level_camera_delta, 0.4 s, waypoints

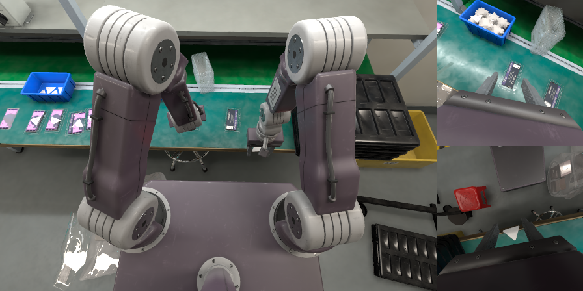R 149 746 325, 0 100 0, -100 0 2, 60. L -113 662 433, -13 82 56, 97 0 23, 62. Camera 755, 0 90 43, 100 0 0

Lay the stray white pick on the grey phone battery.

R500500500500501501487 L500500500
